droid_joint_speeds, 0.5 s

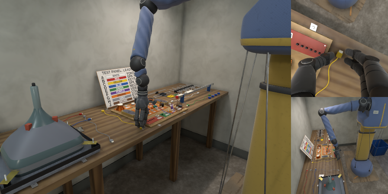R joints 53 83 -111 109 -34 -21 76, 343 -609 759, 0 0 -100, 87 50 0, 29, tips 0 -26 177, 15 25 178, -15 25 178. Torso joints 923. Base. Camera 960 194 1232, -60 -75 -29, -78 62 0

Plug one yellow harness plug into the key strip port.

[-0.02, -0.02, 0.00, -0.02, 0.03, -0.01, -0.01, 0.81, 0.000, 0.000, 0.000, 0.000, 0.000, 0.000, 0.000, 0.000, 0.000, 0.000, 0.000, 0.000, 0.000]
